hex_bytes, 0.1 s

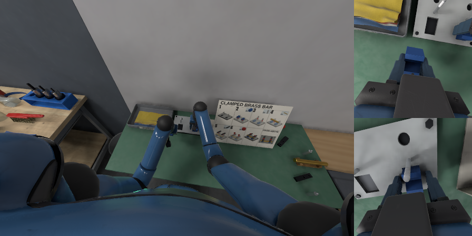R 134 745 444, 0 100 0, 99 0 -15, 55. L -40 657 365, 5 94 33, 99 0 -16, 35. Base. Head 9 54. Camera 1621, 0 81 58, 100 0 0

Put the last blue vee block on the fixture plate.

8037FF7D18008008006AD800800800800800800FF4800800800800800
